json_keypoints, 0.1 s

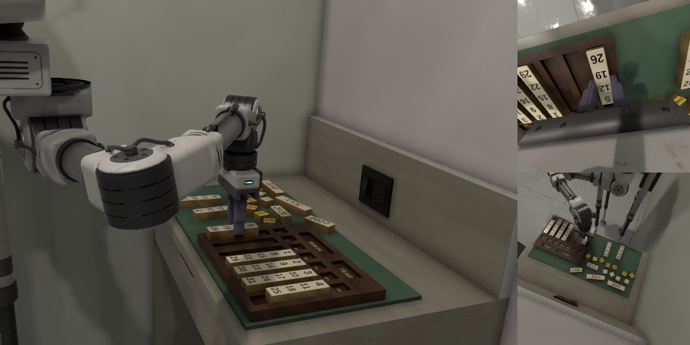R 564 -73 49, 0 0 -100, -1 100 0, 24. Camera 240 -971 437, 36 89 -28, 93 -36 5
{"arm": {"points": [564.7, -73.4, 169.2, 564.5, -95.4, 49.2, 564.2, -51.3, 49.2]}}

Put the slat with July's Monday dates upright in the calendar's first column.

{"arm": {"points": [564.2, -73.4, 163.7, 564.0, -90.9, 43.7, 563.7, -55.7, 43.7]}}
